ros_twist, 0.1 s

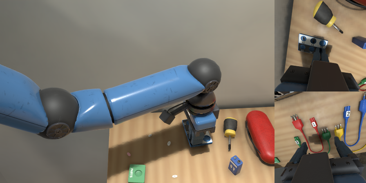R 529 44 64, 0 0 -100, 0 -100 0, 94. L 581 433 20, 0 0 -100, 29 -96 0, 8. Camera 494 -90 737, -8 69 -72, 100 5 -6

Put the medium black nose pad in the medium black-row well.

right_twist: {linear: {x: 0.000, y: 0.000, z: 0.000}, angular: {x: 0.00, y: 0.00, z: 0.00}}
right_gripper: {position: 0.094}
left_twist: {linear: {x: 0.012, y: 0.021, z: 0.029}, angular: {x: 0.01, y: 0.00, z: 0.05}}
left_gripper: {position: 0.009}
